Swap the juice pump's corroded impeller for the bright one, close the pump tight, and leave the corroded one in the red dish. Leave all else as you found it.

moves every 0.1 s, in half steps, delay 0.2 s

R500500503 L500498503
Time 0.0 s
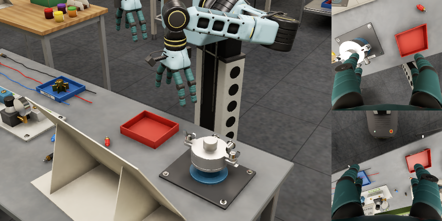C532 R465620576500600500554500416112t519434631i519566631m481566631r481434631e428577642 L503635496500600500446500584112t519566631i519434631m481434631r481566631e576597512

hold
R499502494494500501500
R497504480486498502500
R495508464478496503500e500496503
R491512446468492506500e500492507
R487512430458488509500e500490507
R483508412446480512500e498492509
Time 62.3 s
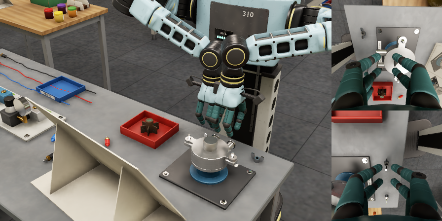C532 R531668508501600500559500581017t518483631i519517631m481516631r481484631e471581543 L542650473499600499441499419022t519519631i519480631m481481631r481520631e617581475

L583586539t500504502i500494503m500494503r500506503
L556590529i500493503
L537578520
L520550513
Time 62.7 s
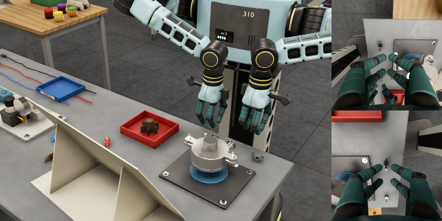C532 R531668508501600500559500581017t518483631i519517631m481516631r481484631e471581544 L561660481499600499441499419007t519513629i519490629m481490629r481510629e636587478

hold
hold
hold
hold
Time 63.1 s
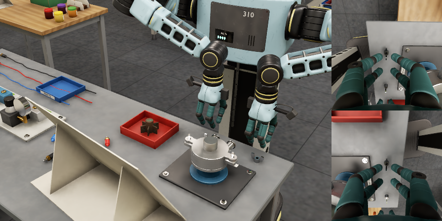C532 R531668508501600500559500581017t518483631i519517631m481516631r481484631e471581543 L565668483499600500441500419017t519517631i519483631m481483631r481517631e638590478

R500512503500502500500 L500510503
R500526503500504500500 L500526503500502500500
R499548502500506500500 L500546503
R499560502500508500500 L499560502e476516489
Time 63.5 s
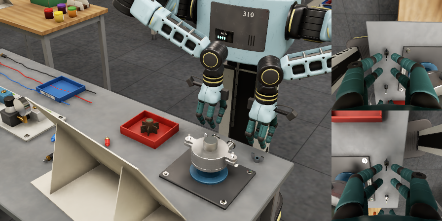C532 R531669508501600500560500580017t518483631i519517631m481516631r481484631e471581543 L565669483500600500441500420017t519517631i519483631m481483631r481517631e638590478

R498564503 L499562502e476516489
R499556504t500505500i500496500m500496500r500504500 L499554504t500495500i500505500m500505500r500495500e477516491
R499542504 L499540504
R499528504t500506500i500496500m500496500 L500528503i500506500m500505500r500495500
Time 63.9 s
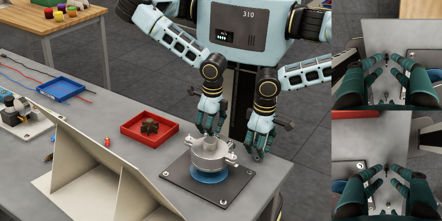C532 R531678508500600501562499578017t518484631i519517631m481516631r481484631e472585541 L565679483500600500440500420017t519517631i519483631m481483631r481517631e635592477

R499516502t500506499i500496500m500496500r500504500 L500516503t500495500i500506500m500505500r500495500
R499508502500502500500t500506499i500496500m500496500r500504500 Lt500495500i500505500m500505500r500495500
Rt500505500i500496500m500496500r500504500 Li500506500m500505500r500495500
Rt500504500i500496500m500496500r500504500 Li500505500m500505500r500495500
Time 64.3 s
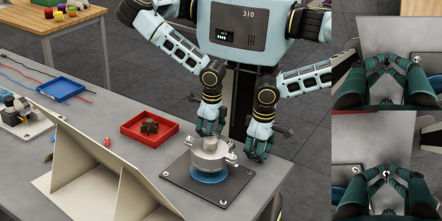C532 R531683508500600500563499578004t518492631i519512631m481511631r481489631e473589539 L565683483500600500440500420003t519509631i519490631m481490631r481510631e633595476

Rt500499500i500501500m500496500r500504500 Lt500495497i500509496m500508496r500492496
Rt500501500i500499500m500499500r500500501 Lt500483491i500525485m500524485r500475485
Rt500512494i500482491m500484492r500516492 Lt500474483i500537470m500537471r500463471
Rt500523487i500467479m500469479r500531479 Lt500472481i500539466m500539467r500461467
